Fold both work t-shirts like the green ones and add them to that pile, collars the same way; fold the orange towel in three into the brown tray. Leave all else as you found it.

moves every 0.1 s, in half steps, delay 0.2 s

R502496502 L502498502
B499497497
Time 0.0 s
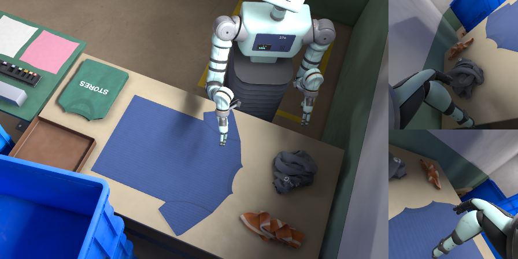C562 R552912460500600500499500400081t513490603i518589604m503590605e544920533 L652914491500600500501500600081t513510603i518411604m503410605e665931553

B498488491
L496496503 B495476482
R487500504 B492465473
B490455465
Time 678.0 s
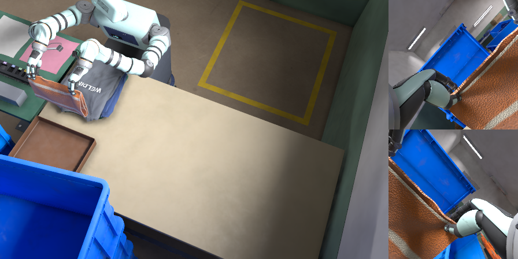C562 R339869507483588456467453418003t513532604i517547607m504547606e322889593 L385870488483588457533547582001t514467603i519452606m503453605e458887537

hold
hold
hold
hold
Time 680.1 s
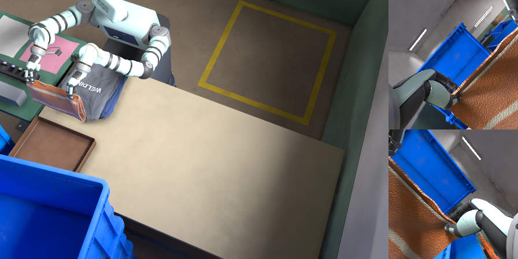C562 R336873503482587454468451419003t514532604i518547607m504547606e321892592 L383874484482587454532549581001t514467603i519452606m503453605e457890537

R483530474496500503500 L483530474494502503500
R483532472494500501500 L485530472494502503500
R485532472494500503500 L485532472494500503500
R483532474494500503500 L485532474494500503500
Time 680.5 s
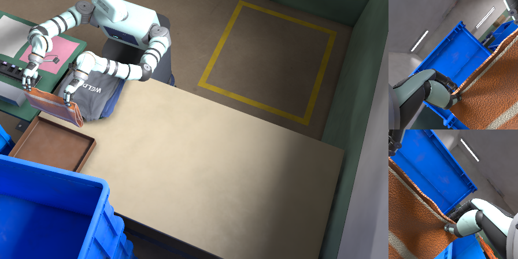C562 R332880497480585451469448421003t514532604i518547607m504547606e320897591 L379880478481585452532552579001t514467603i519452606m503453605e456894536

R485532474494500503500 L485532476494500503500
R487534474494500503500 L487534474494500503500
R487534474494500503500 L489534474494500501500
R487536474494500501500 L489534474494500501500
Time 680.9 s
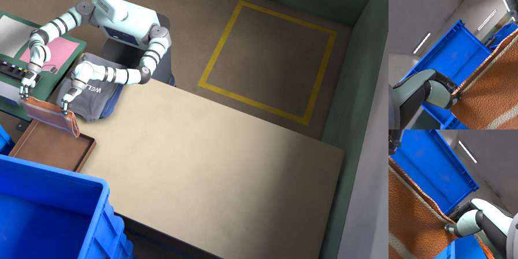C562 R328889489479582447470443424003t514532604i519547607m504548606e320904590 L374889470479582447531557576001t514466603i519452606m503453605e454900535

R489534476494500501500 L489534474494500503500
R491536477492500503500 L491534475494500503500
R491536475492500503500 L491536477494500503500
R491536475494500503500 L491538477494500503500
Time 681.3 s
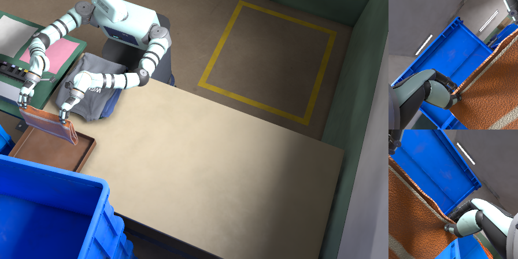C562 R325896483478580444470440426003t514532604i519548607m504548606e320907589 L372896464478580444530560574001t514466603i519452606m503453605e452903535

R491536477494500503500 L493538477494500503500
R493538479494500503500 L493538477492500503500
R491540479494500503500 L493538477492500503500
R491538479492500503500 L493538479494500503500
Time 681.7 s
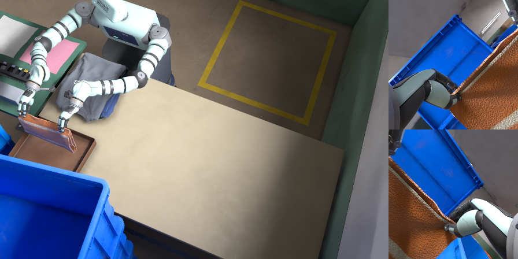C562 R322905477476577440472436429003t514532604i519548607m504548607e322912588 L369905458476577441529564571001t514466603i519452606m503453605e450908535

R493538479494500503500 L492538481494500503500
R494536481494500503500 L494536481494500503500
R496530485494500501500 L496532485
R496528487494500501500 L497528488496500501500
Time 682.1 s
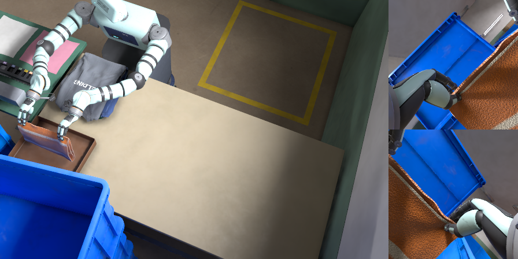C562 R320914471475573437473432432003t514532604i519548607m504548607e324917586 L367914452475573437527568568001t514466603i519452606m503453605e446912536

R497524490 L497522492496500501500
R497518494498500502500 L499520494496500501500
R499514496496500501500 L500514496496500501500
R500510498 L502510498
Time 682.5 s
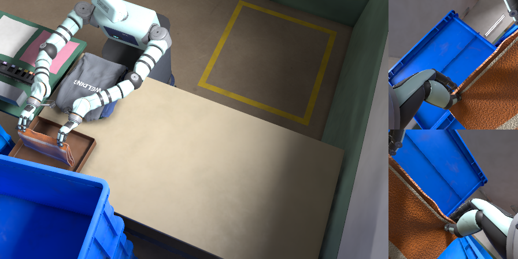C562 R319922467474571434474429434003t514532604i519548607m504548607e327920585 L365921448474571435527570566001t514466603i519452606m503453605e442915538

R500502500 L502504502
hold
hold
hold
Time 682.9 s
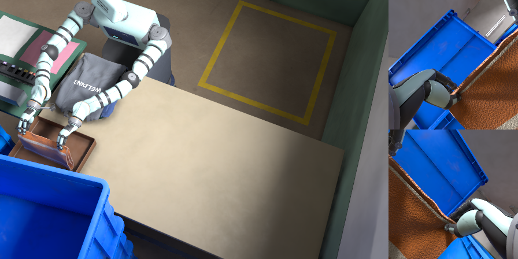C562 R318925466474570433474428435003t514532604i519548607m504548607e329922584 L364925446473570434526572565001t514466603i519452606m503453605e439916540

hold
L505496507
L507496509
L509496509
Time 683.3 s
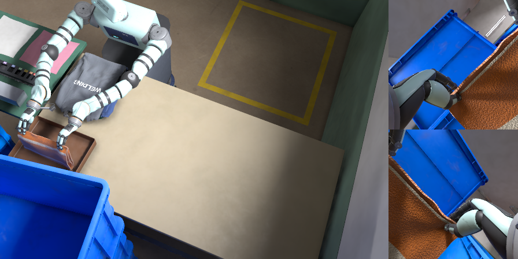C562 R318924466474570433474428435003t514532604i519548607m504548607e329922584 L364925446473570434526572565001t514466603i519452606m503453605e439916540

hold
hold
R501496506
hold
